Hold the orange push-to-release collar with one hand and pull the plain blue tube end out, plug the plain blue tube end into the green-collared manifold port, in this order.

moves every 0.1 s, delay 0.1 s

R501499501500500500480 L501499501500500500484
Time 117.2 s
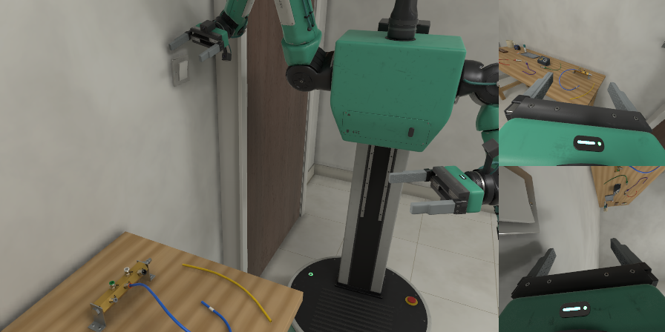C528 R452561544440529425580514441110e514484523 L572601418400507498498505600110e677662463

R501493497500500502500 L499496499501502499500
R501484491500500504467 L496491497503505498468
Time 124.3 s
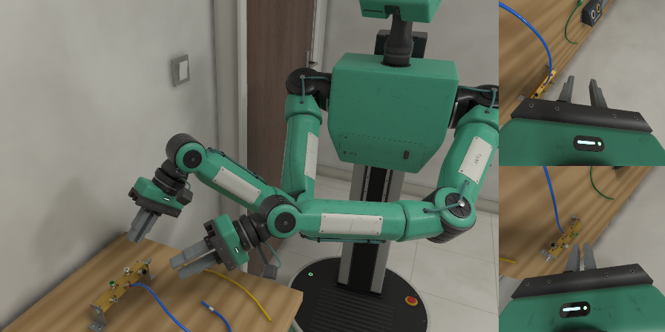C528 R439638421449579466438439451009e530654474 L465632394411534470475408469031e604626431

R501520500e499520500 L502520501e499520501
R502518501e499519500 L502518501e499519501
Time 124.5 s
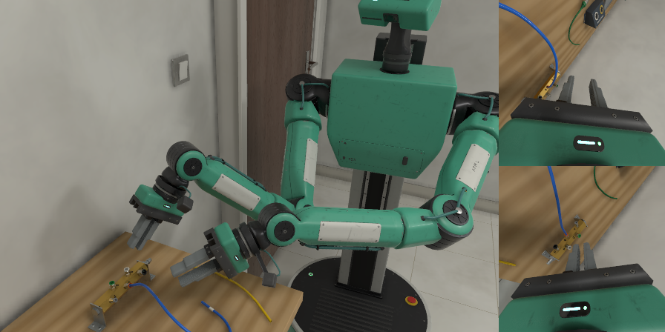C528 R438643421449579466438439451009e530659474 L465637394411534470475408469031e604631431

R502517501e499519499 L502516501e498518501
R501518501e499519499 L501518501e498518501
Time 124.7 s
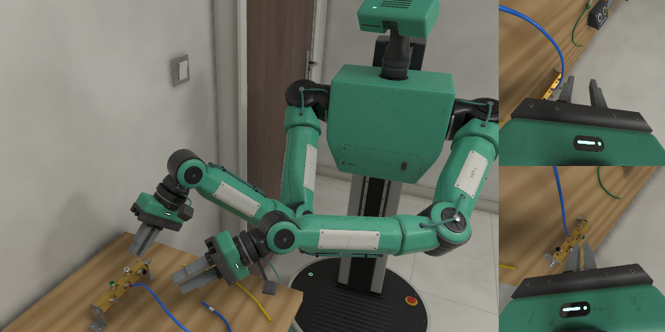C528 R439647421449579466438439451009e530663474 L465641394411534470475408469031e604635431

R501518500e499519500 L501519501e498519501
R501517500e499519500 L501518501e499518501
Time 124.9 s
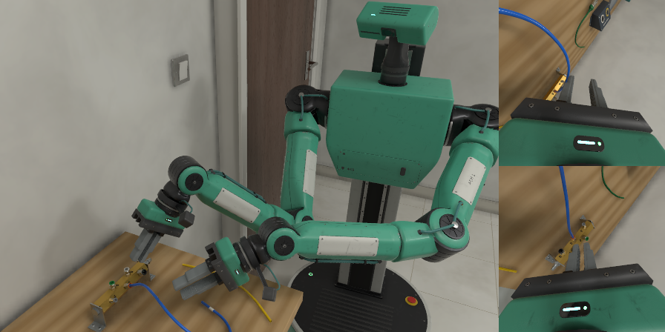C528 R439652421449579466438439451009e530667474 L465645394411534470475408469031e604639431

R501513501e498517498 L502513501e499516500
R501507501e498511497 L502507501e499511499
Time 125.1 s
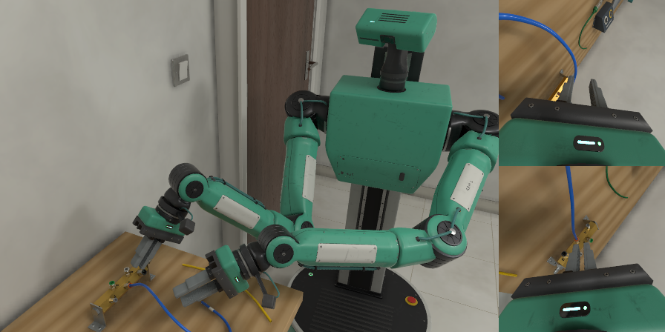C528 R439656421449579466438439451009e530671473 L465649394411534470475408469031e604643431

Re498504498
hold
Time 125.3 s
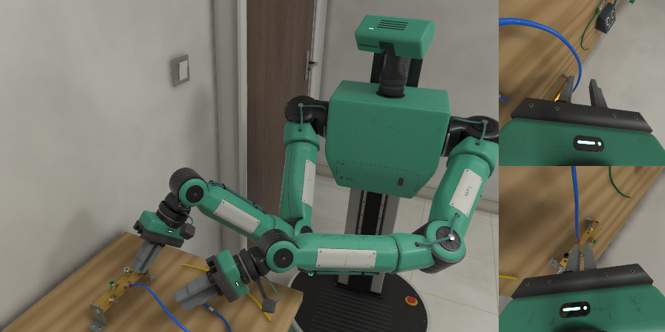C528 R438657421449579466438439451009e529672473 L465651394411534470475408469031e604644430

hold
hold
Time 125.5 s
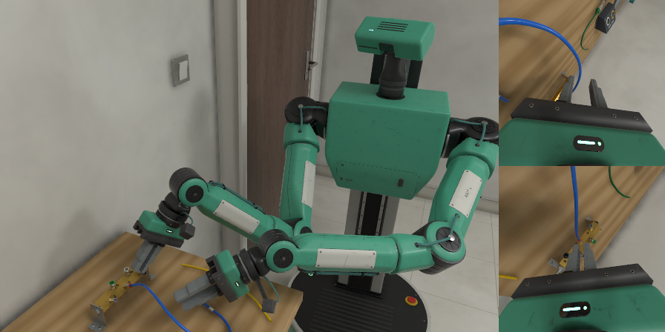C528 R438657421449579465438439451009e529672473 L465650394411534470475408469031e604644430

hold
R501504498500501500500 L497502500
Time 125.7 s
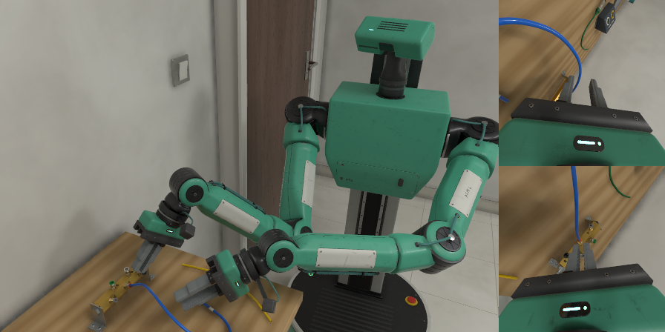C528 R438657421449579466438439451009e529672473 L465651394411534470475408469031e604644430

R500509496 L493504499
R499512494500501500500 L490505498
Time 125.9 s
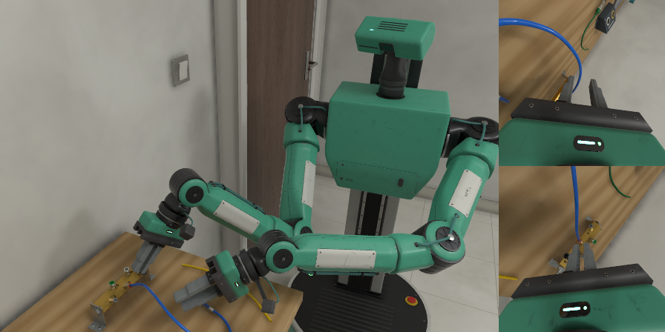C528 R438658420449579466438439451009e530673473 L464651394411534470475408469031e602644432

R498513492 L488506497
R497513492500501500500 L488505497
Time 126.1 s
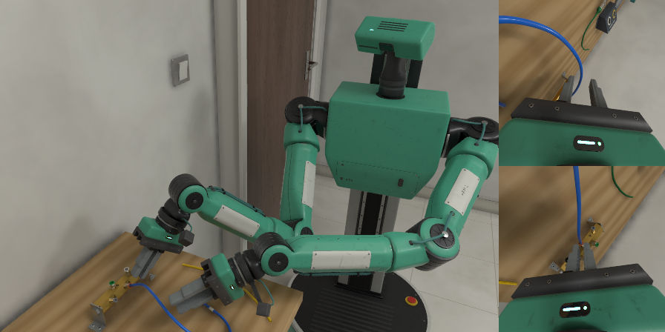C528 R438661418449579466437439452009e530674474 L461653393411534470475408469031e599642434

R497511494 L490504497
R498507496 L494503498
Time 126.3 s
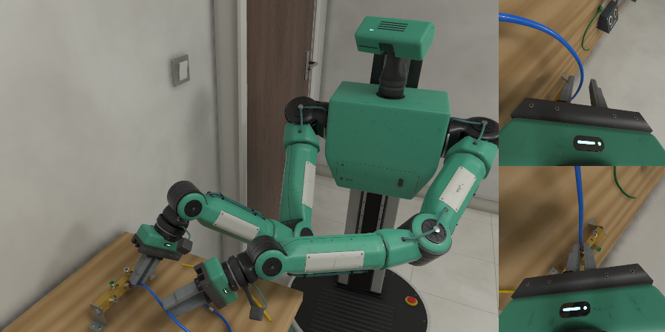C528 R437664416449579467437439452009e530674474 L458654392411534470475408469031e595641436

R498504498 L496501500500499500484
R498503501
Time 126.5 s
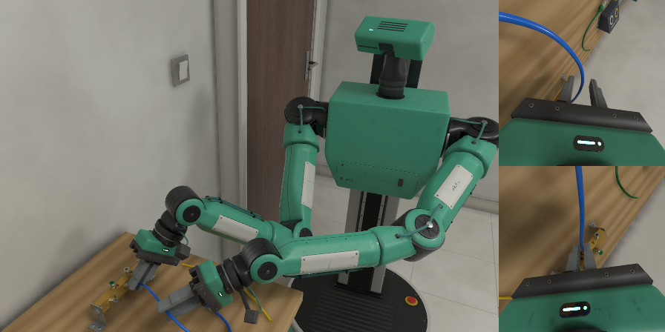C528 R436666416449579467437439452009e529674474 L456655391411534470475408469031e594640437

R497502502 L501498501500500500471
R496502503
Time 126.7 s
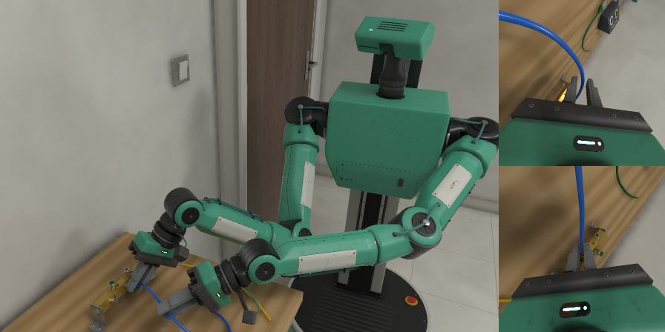C528 R436666415449579467437439452009e529675475 L456655391411534469475408469006e593640437

R495503504
hold
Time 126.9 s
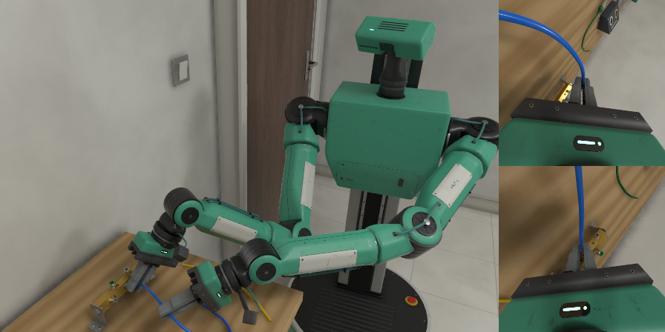C528 R436667416449579466437439452009e529675475 L456655391411534470475408469005e593639438

hold
L502499501
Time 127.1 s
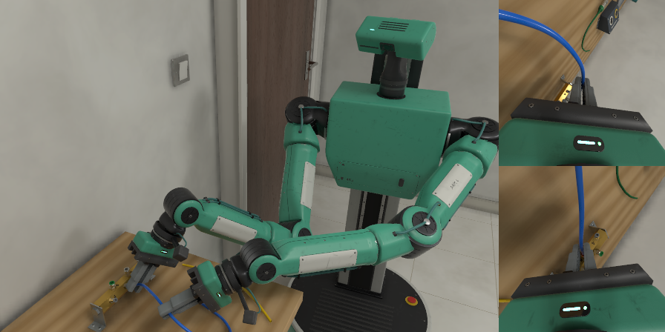C528 R436667416449579466437439452009e529675475 L456655391411534470475408469005e593639438

R496503503 L504498500
L505497499
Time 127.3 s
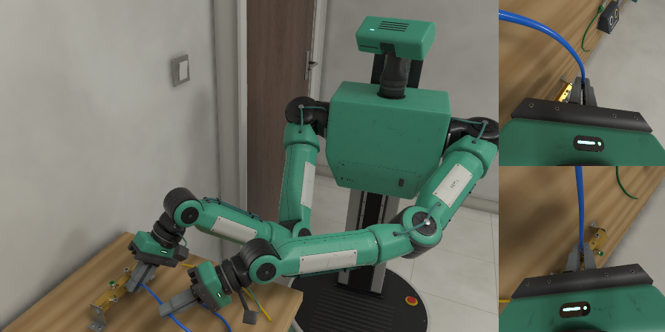C528 R436667416449579466437439452009e529675475 L456655391411534470475408469005e594640437

L506496498
L506496498
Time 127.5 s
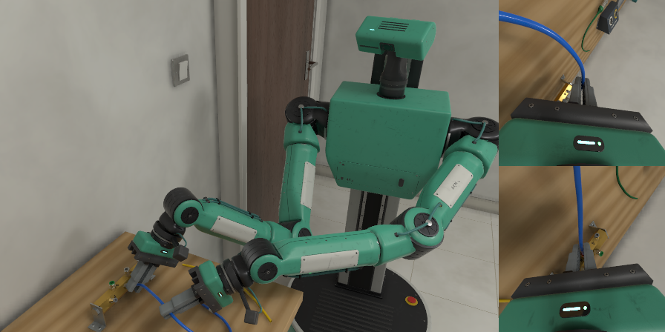C528 R436667416449579466437439452009e529675475 L457654391411534470475408469005e594640437

R495503504 L507496497
L507496496
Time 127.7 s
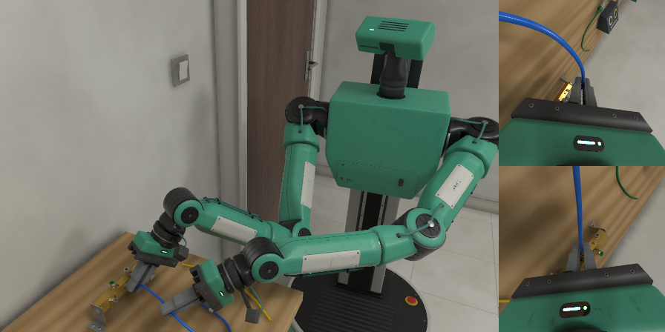C528 R436667416449579466437439452009e529675475 L458654391411535470475408469005e596640436

L506496498
L504496500
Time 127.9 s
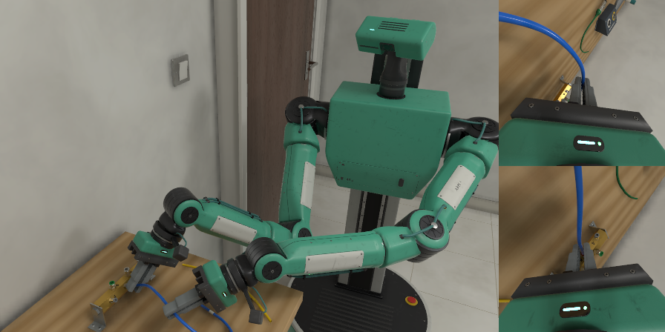C528 R436667416449579466437439452009e529675475 L460653389411534469475408469005e597640435

L505496499
L505496499
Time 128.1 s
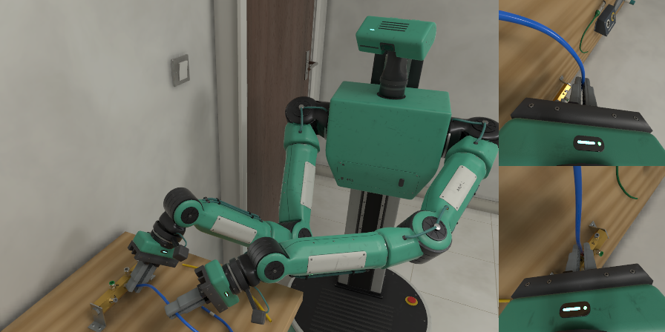C528 R436667416449579466437439452009e529675475 L461652389411534469475408469005e598640434

R495503503 L505497499
L503497501
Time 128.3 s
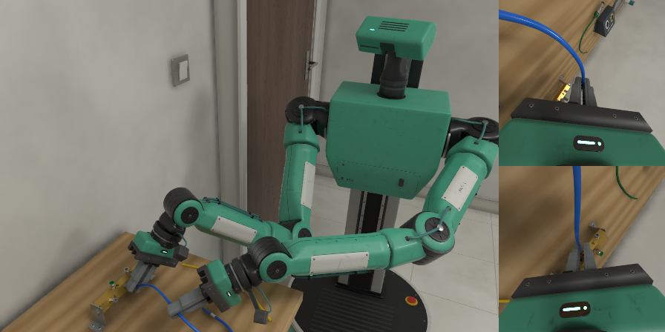C528 R436667416449579466437439452009e529675475 L462652388411534469475408469005e599640433

hold
hold
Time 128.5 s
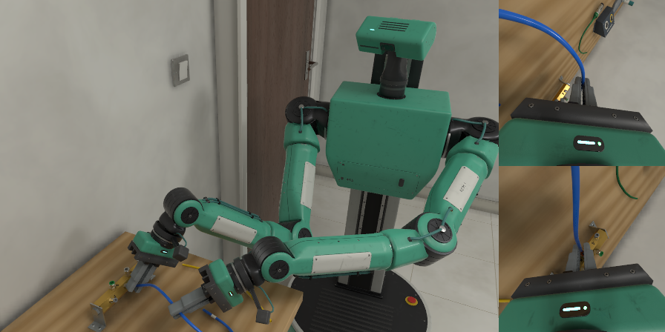C528 R436667416449579466437439452009e529675475 L462651389411534470475408469005e599641433

R495503504
hold
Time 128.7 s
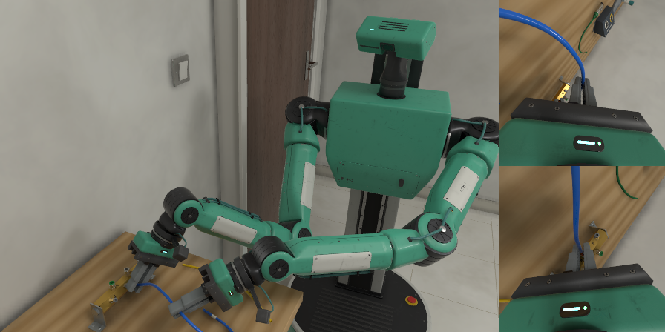C528 R436667416449579466437439452009e529675475 L462651388411534470475408469005e599641433

hold
hold
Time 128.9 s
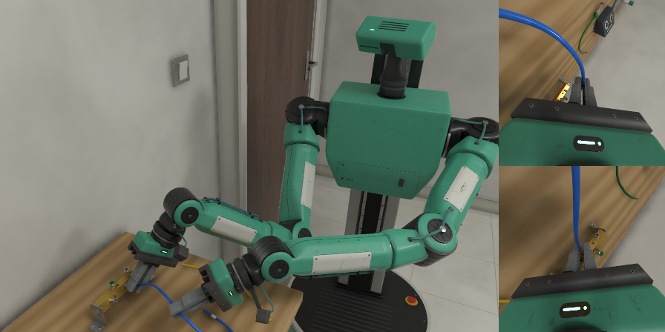C528 R436667416449579466437439452009e529675475 L462651388411534470475408469005e599641433

L499500502
hold
L499500502
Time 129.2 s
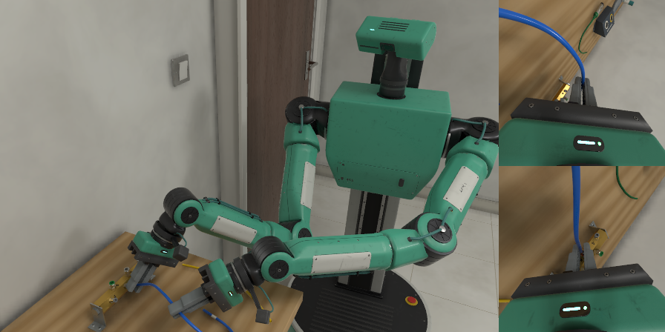C528 R436667416449579466437439452009e529675475 L462651388411534470475408469005e599641433

hold
hold
R501500501500501500507
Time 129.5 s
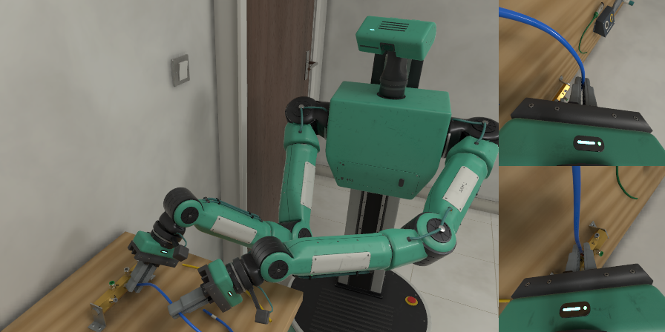C528 R436667416449579466437439452009e529675475 L462651388411534469475408469005e599641433

R506497498
R513493494
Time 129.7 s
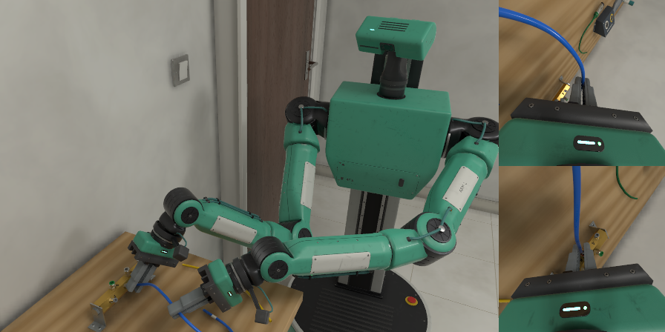C528 R436667415449579466437439452016e529675475 L461652389411535470475408469005e599641433

R519489490e506497498
R519490491e501500501 L503498501
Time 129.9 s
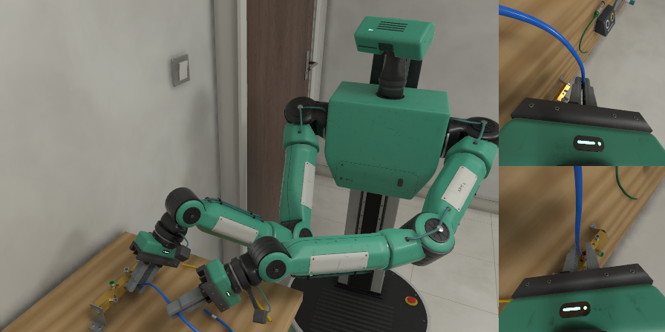C528 R439665414449579466437439452016e531674474 L461652389411535470475408469005e599640433

R514494493e498502502 L503498500
R507497496 L502499501
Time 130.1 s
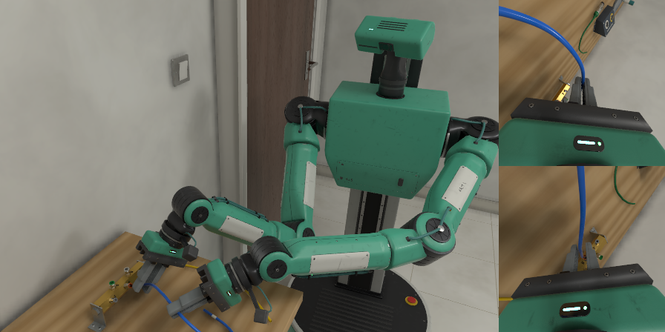C528 R443663412449579466437439452016e531675475 L461652389411534469475408469005e599640433

R502498500 L501499502
hold
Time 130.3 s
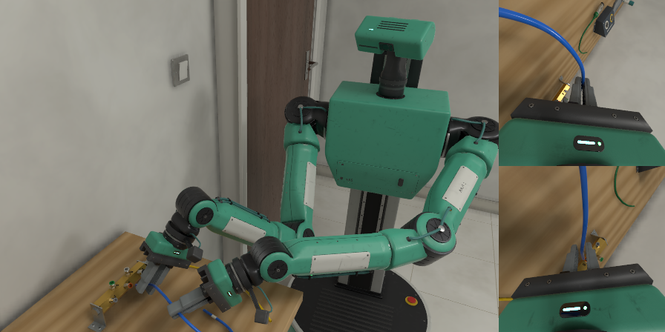C528 R444663411449579466437439452016e531675475 L462652389411535470475408469005e599640433

R501499501500500500484
hold
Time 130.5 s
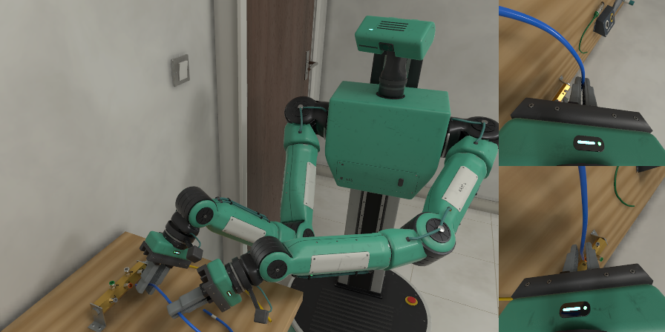C528 R443663411449579466437439452016e531675475 L461652389411535469475408469005e599640433

hold
hold
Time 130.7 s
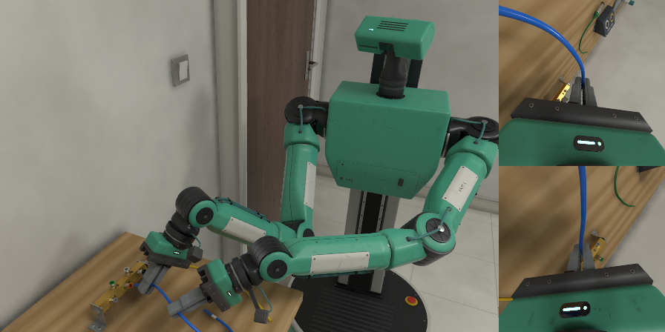C528 R444663411449579466437439452005e531675475 L461652389411535469475408469005e599640433

L501498501
hold
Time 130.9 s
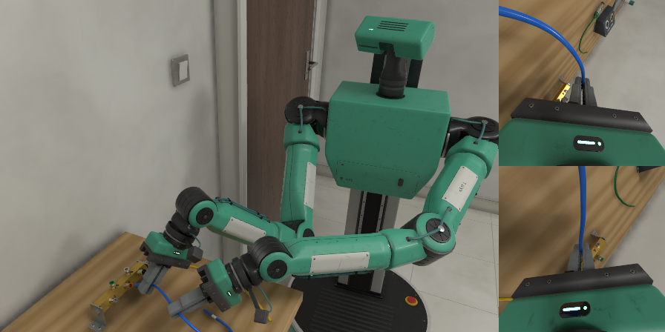C528 R444663411449579466437439452005e531675475 L461652389411535470475408469005e599640433

hold
L502499501
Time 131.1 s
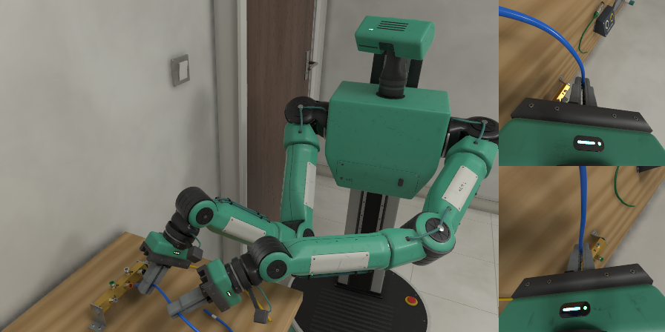C528 R443663411449579466437439452005e531675475 L461652389411535470475408469005e599640433

hold
hold
hold
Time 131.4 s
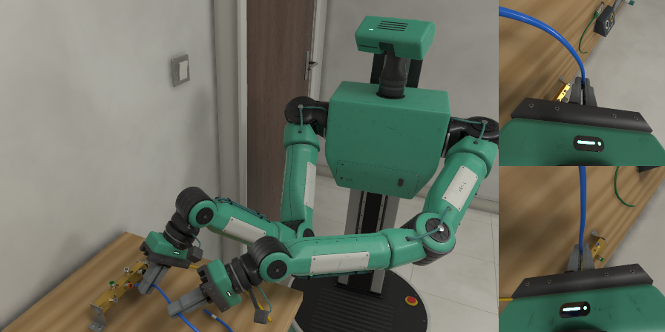C528 R443663411449579466437439452005e531675475 L461652389411535470475408469005e599640433

R502498501
R502497501
hold
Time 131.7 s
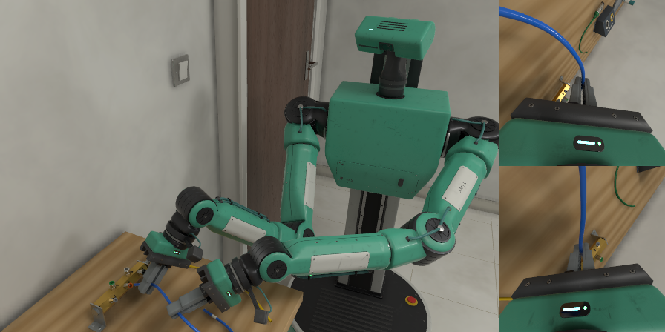C528 R444663411449579466437439452005e531675475 L461652389411535470475408469005e599640433

hold
hold
L502498501500500500524
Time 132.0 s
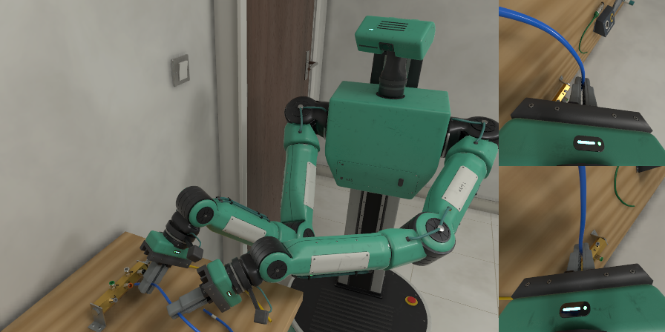C528 R444663411449579466437439452005e531675475 L461652389411535470475408469005e599640433

hold
hold
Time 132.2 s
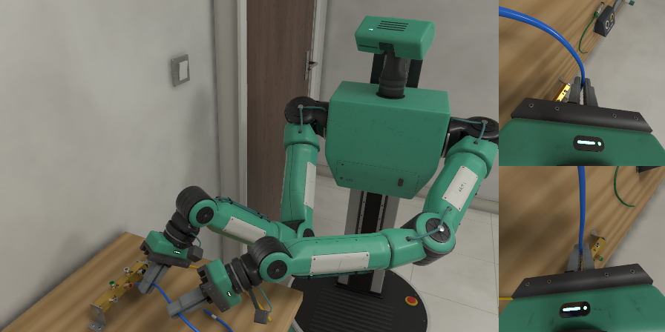C528 R444663411449579466437439452005e531675475 L461652388411535470475408469028e599640433

hold
L506497503500500501512
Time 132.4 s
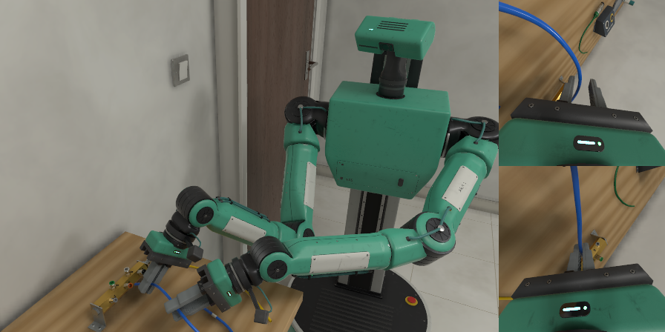C528 R444663411449579466437439452005e531675475 L461652388411535470475408469029e599640433

L515493506
R502495500500501500500 L526489508500500500519e526508484
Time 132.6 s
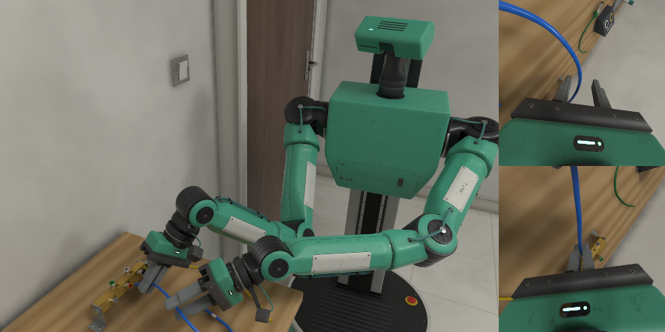C528 R444663411449579466437439452005e531675475 L464650390411534469476408469041e602642431

R501490498498502499500 L535484512e534509480
R498487497495504497500 L540481514500500500525e537510481
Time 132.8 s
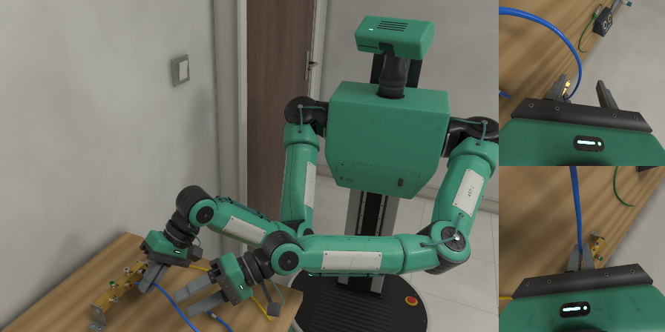C528 R444661411449579466436439454005e531674474 L471647392411534469475408469060e610644426

R495488497491507494500 L541480514
R493488498489510493500 L541479514500501500530
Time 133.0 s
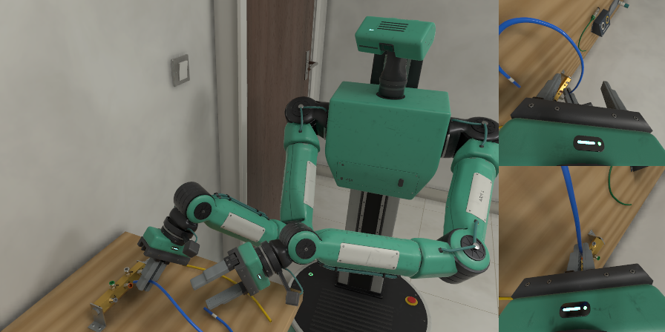C528 R442659410451579464431439461005e530671472 L480643395411534469476408469085e619647423

R493489500488511492500 L541480515
R493489500488510492500 L538481514500500500500
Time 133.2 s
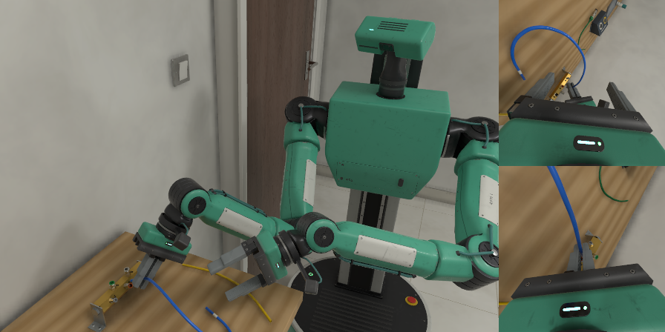C528 R441657409452579461424441473005e530668470 L489639398411534470475408469110e626648420

R493490500488510492500 L533482512e526498491
R493491500488511492500 L525486509
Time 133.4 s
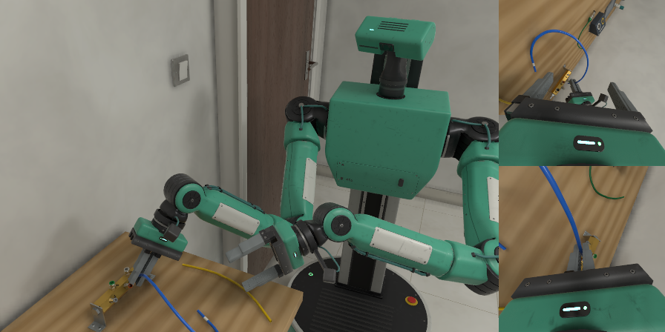C528 R439655409454578458419444484005e530666469 L497635401411534469476408469110e632648418

R493492501488511493500 L518490506
R493492501488510493500e492499500 L511495504
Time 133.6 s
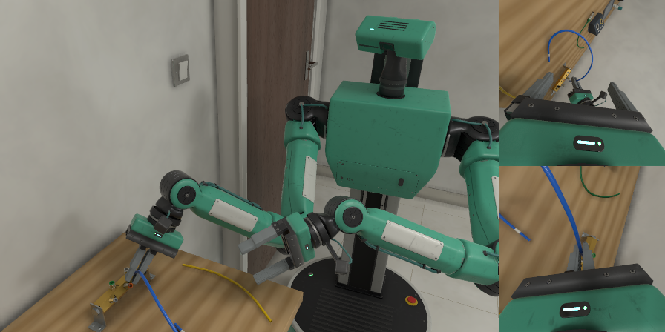C528 R438654409455577456416447493005e530665468 L500633402411534469476408469110e634648418

R493492502488510492500e489500501
R492493503488510492500 L500498502
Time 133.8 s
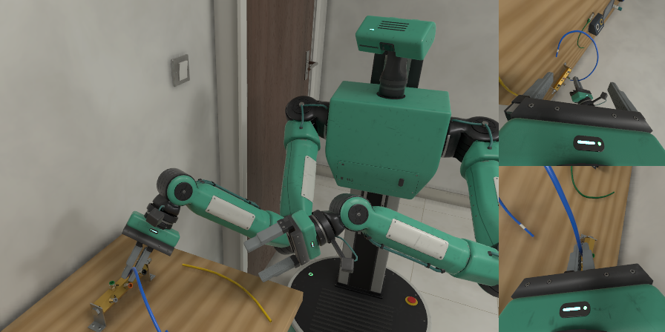C528 R435652409456576452412453507005e528664468 L502633402411534469476408469110e637648417

R492492503488510492500
R492493503488511492500
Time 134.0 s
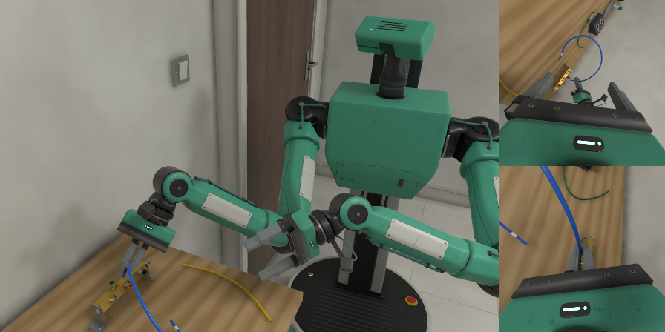C528 R433650410457574448410460518005e528662467 L501633402411534469475408469110e636648417

R492494503488511492500
R492495503488510493500
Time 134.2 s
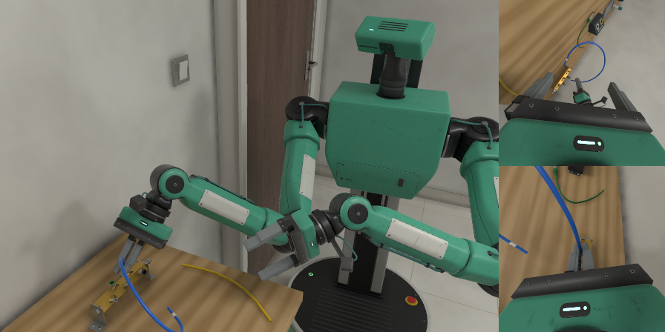C528 R432649410457572445410468529005e528661466 L501633402411534469475408469110e636648417

R491495504488510493500
R491496504488511492500
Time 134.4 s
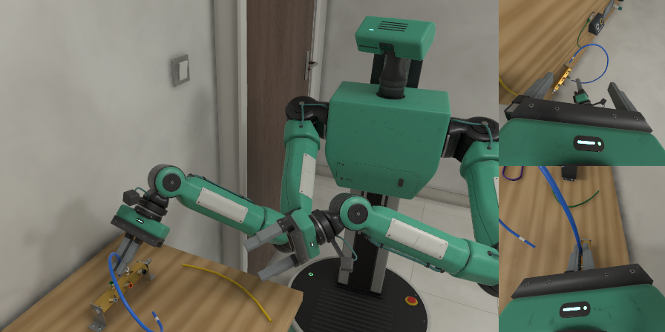C528 R429649411456569443411476539005e528660466 L501633402411534469475408469110e636648417

R491497504488511492500
R491499505489510493500
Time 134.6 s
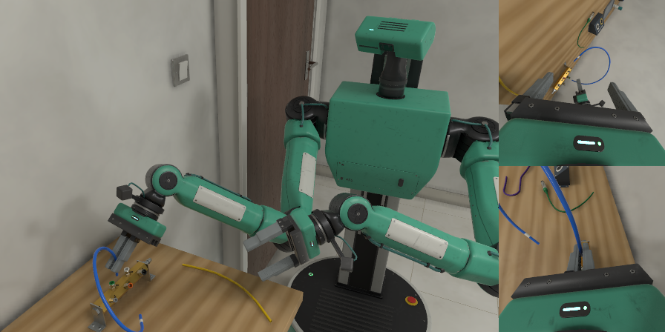C528 R427648411456567440413486548005e529658465 L501633402411534469475408469110e636648417

R492501505489509494500
R494503505491507495500
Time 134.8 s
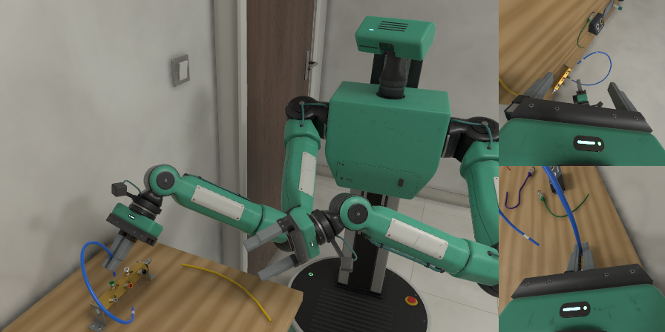C528 R425649412455564438417494555005e529658465 L501633402411534469475408469110e636648417

R495505504495505496500
R497505503498503498500
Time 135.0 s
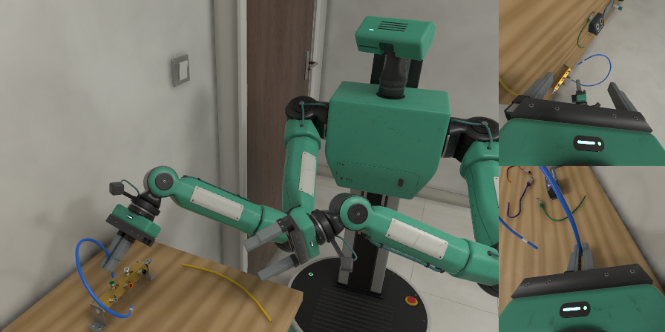C528 R424650413454563437419499558005e529658465 L501633402411534469475408469110e636648417

hold
R501499501499500500500
